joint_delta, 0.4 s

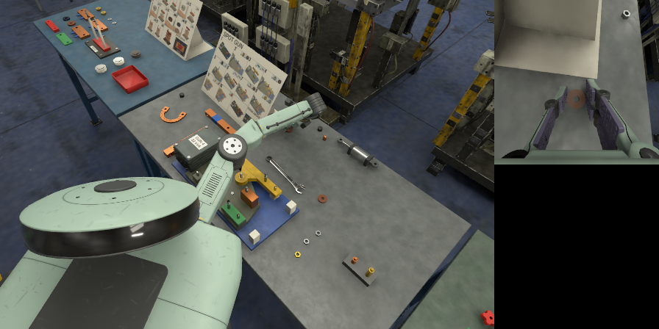R joints -1 100 99 44 -73 -90 76, 956 -158 24, 35 37 -86, 86 -50 13, 31. Torso joints 613. Base. Camera -41 -262 1005, 59 17 -79, 28 -96 0

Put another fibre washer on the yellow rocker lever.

R495502498511500499497491 B500500500
